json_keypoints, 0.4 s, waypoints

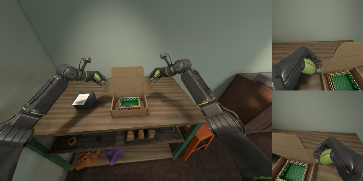R 641 -88 196, 0 65 -76, 100 -2 -1, 3, tips 15 36 125, 21 55 125, 4 52 126, -13 52 122, -28 54 109. L 619 196 190, 14 -64 -76, -98 -21 0, 3, tips 15 -35 125, 21 -53 126, 4 -52 126, -13 -53 122, -28 -53 109. Base. Head 0 37. Camera 111 1 512, 79 0 -61, 0 -100 0
{"right": {"points": [640.7, -165.7, 287.7, 629.5, -87.8, 196.4, 652.3, -88.2, 196.1], "thumb": [14.9, 35.6, 124.6], "index": [20.9, 55.0, 125.2], "middle": [4.0, 51.8, 125.6], "ring": [-12.7, 52.4, 122.4], "little": [-27.9, 53.5, 109.4]}, "left": {"points": [602.5, 273.0, 280.5, 608.1, 193.8, 189.8, 630.3, 198.6, 189.8], "thumb": [14.9, -34.8, 124.9], "index": [21.2, -53.3, 125.6], "middle": [4.0, -51.6, 126.0], "ring": [-13.1, -52.9, 121.9], "little": [-28.1, -53.4, 109.2]}, "base": [0.0, 0.0, 0.000], "head": [-0.001, 0.650]}

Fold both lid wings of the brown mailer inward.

{"right": {"points": [604.3, -160.8, 288.0, 619.5, -83.9, 196.6, 638.4, -90.6, 196.4], "thumb": [16.7, 53.1, 118.7], "index": [20.0, 46.7, 122.5], "middle": [4.0, 47.3, 123.2], "ring": [-11.8, 49.1, 120.6], "little": [-27.9, 49.4, 109.4]}, "left": {"points": [569.1, 261.1, 280.5, 598.9, 188.1, 189.6, 616.3, 198.0, 189.5], "thumb": [17.7, -60.2, 115.5], "index": [19.9, -43.2, 121.2], "middle": [4.8, -44.9, 122.4], "ring": [-11.8, -48.8, 120.4], "little": [-27.1, -49.2, 109.2]}, "base": [0.0, 0.1, 0.000]}
